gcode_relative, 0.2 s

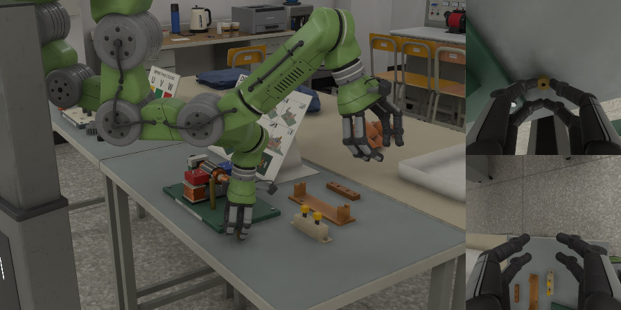R 374 -614 1121, 25 -35 -90, -94 15 -32, 41, tips 19 -29 147, 18 29 147, -18 29 147, -18 -29 147. L 318 -246 823, -13 9 -99, -58 -81 0, 15, tips 18 15 147, 18 -16 147, -18 -5 143, -18 7 143. Base. Camera -551 -1173 1488, 64 69 -34, 72 -69 -2

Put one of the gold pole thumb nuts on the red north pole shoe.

T1 G91 G1 X0.0 Y0.0 Z0.0 A0.0 B0.0 C0.0 S41.6
T2 G91 G1 X2.6 Y11.8 Z23.9 A-2.4 B-2.5 C0.0 S0.0
